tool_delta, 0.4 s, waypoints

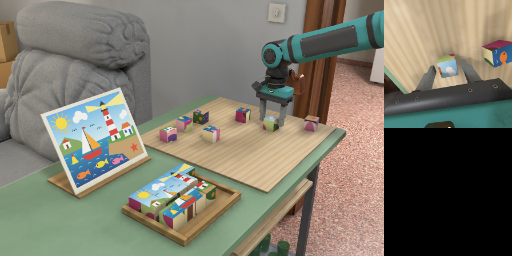R 273 534 1232, 0 100 0, -75 0 66, 62. Camera 577, 0 42 91, 100 -1 0

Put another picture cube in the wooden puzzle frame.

R500499502500500500472
